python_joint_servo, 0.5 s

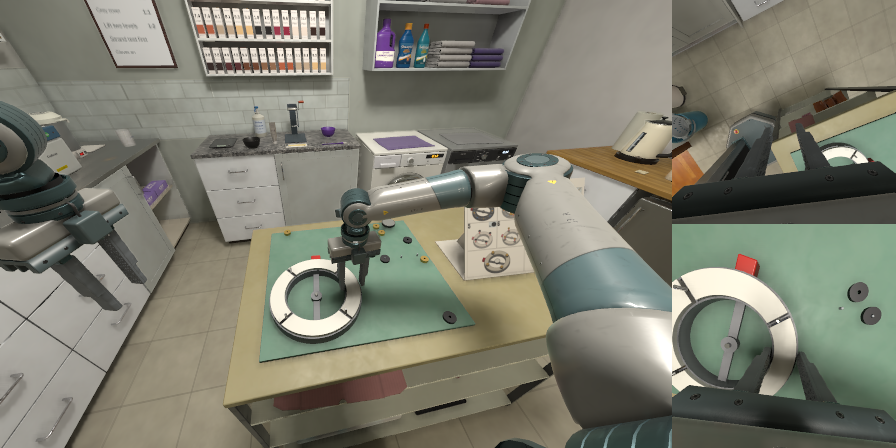R joints 96 39 -106 115 -91 78 76, 538 -176 888, 0 0 -100, 0 -100 0, 50. L joints 116 55 -95 123 -69 95 -41, 471 273 1091, 0 0 -100, 94 -34 0, 44. Torso joints 677. Base. Camera 140 -22 1417, 78 -21 -60, -26 -97 0
right.servo_j([1.680, 0.684, -1.842, 2.015, -1.585, 1.353, 1.325])
right.gripper.move(0.050)
left.servo_j([2.026, 0.961, -1.664, 2.154, -1.204, 1.661, -0.719])
left.gripper.move(0.044)
torso.move(0.677)
base.move(0.000, 0.000, 0.000)

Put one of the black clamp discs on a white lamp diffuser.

right.servo_j([1.747, 0.731, -1.814, 1.979, -1.498, 1.406, 1.229])
left.servo_j([2.021, 0.962, -1.667, 2.158, -1.211, 1.656, -0.718])
torso.move(0.680)
